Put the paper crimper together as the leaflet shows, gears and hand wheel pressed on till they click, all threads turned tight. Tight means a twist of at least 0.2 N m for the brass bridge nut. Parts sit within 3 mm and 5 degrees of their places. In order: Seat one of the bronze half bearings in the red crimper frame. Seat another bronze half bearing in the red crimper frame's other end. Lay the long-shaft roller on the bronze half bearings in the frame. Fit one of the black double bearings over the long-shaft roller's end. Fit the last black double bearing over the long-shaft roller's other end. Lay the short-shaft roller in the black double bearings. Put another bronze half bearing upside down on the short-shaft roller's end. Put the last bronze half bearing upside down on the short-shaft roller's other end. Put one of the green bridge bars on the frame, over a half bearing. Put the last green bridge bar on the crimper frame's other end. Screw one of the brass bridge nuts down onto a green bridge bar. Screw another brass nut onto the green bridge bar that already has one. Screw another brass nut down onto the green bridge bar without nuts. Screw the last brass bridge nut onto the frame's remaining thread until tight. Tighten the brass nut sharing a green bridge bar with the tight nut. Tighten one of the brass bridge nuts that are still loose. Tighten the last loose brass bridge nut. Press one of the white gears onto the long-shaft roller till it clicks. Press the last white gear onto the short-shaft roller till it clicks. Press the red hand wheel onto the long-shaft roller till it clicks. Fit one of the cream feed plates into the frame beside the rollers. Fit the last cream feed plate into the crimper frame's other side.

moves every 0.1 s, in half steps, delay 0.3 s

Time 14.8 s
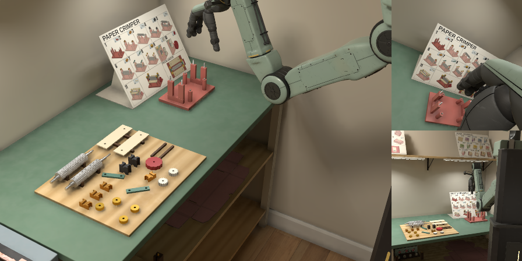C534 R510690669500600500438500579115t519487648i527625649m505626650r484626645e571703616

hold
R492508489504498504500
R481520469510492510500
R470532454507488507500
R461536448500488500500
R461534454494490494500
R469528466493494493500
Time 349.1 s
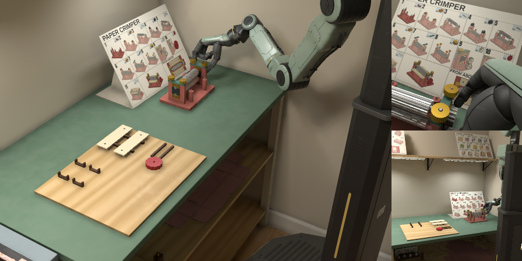C534 R511754747463588471415480548024t520526648i520586650m508552589r486548580e591725675

Rt500505499i500494499m500500499r500500499
Rt501510497i502489497m500500496r500500496
Rt501516496i502484496
Rm500500496r500500496
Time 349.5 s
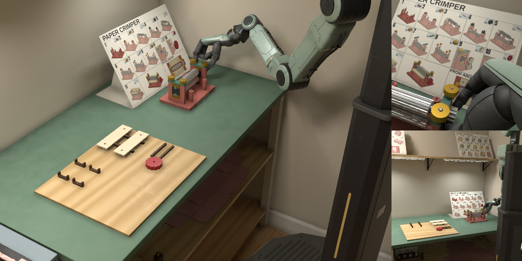C534 R511754747463588471415480548014t520533648i520579650m508552589r486548580e591725675

Rm500500496r500500497
Ri502486496m500500496r500500497
Rt501515496m500500496r500501497
Rm500500496r500501497
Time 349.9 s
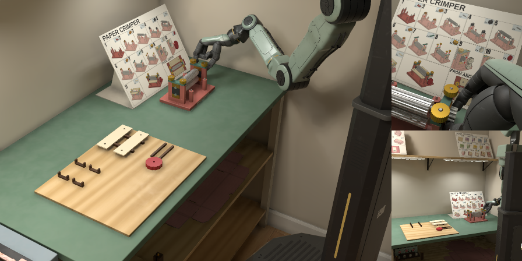C534 R511754747463588471415480548011t520535648i521577650m508552584r486549575e591725675

hold
R501500501m500500497r500501497
R501500504
Rm500501498r500501497
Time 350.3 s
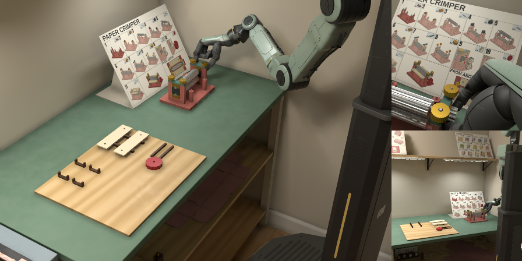C534 R511754747463588471415480548011t520535648i521577650m509553579r486550571e591725675

R503500503
hold
R501500504
hold
hold
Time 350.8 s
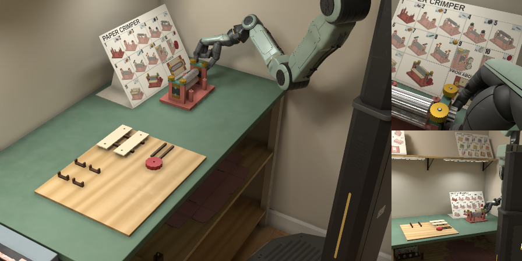C534 R511754748463588471415480548011t520535648i521577650m509553576r486551568e591725675

R500500500
hold
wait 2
R500500500
hold
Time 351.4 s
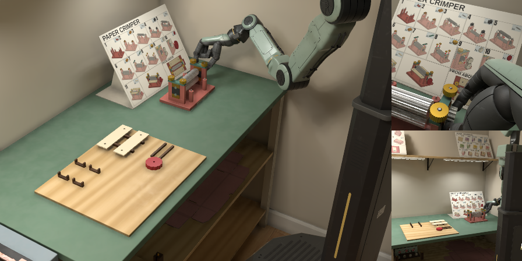C534 R511754748463588471415480548011t520535648i521577650m509554576r486551567e591725675

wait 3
R503500503499500501500t500508498i501492498r500501500
R504500504t500501500i500499500r500501500
R503500506497500500500t500499500i500501500r500499500
Rr500499500
Rt499499500i500501500
R500498500
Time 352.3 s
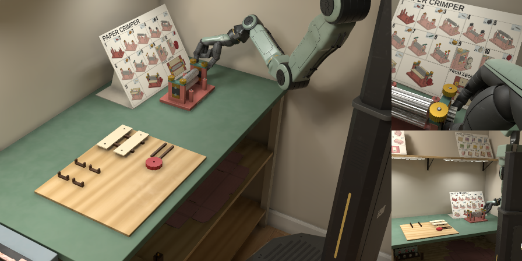C534 R511754748463588470415480548013t520534648i521578650m509554576r486552567e591725676

Rt499496500i499504500
Rt499494500i499506500m500499506r500499505
Rm500500507r500499506
Rt500497500m499500507r500499506
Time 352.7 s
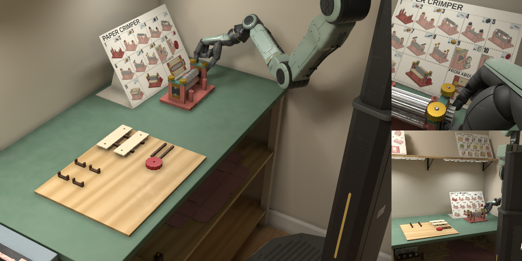C534 R511754749463588469415481549015t520533648i520579650m509554576r486550567e591725676

Rr500499507
Rm500500503r500499506
R499500499m500500503
Rr500500502
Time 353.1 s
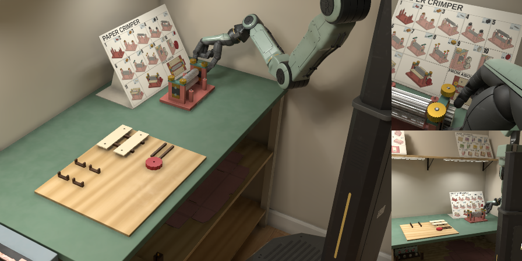C534 R511754749463588469415481548023t519527648i520586650m508553584r486549574e591725676

Rm500500503
hold
Rm500500502
Rm500500502
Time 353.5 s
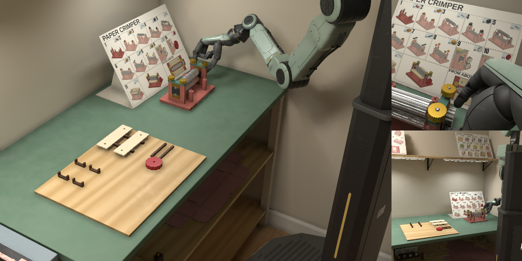C534 R511754748463588469415481548023t519527648i520586650m508553588r486548579e591725676

R506492509
R515478524503500500500
R514452523t500496500i500503500
R503422503503502497500t500493500i500507500
R489412472504506496500t500490500i500510500
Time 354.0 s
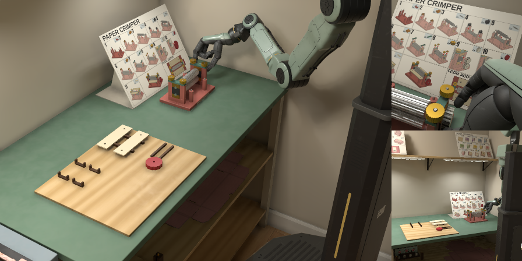C534 R512752751463588470415480548023t519527648i520586650m508552589r486548579e591724678

R476418440504508496500t500489500i500511500
R465440417504510496500t500488500i500511500
R458470402507512496500t500488500i500511500
R455498393509512494500t500488500i500511500
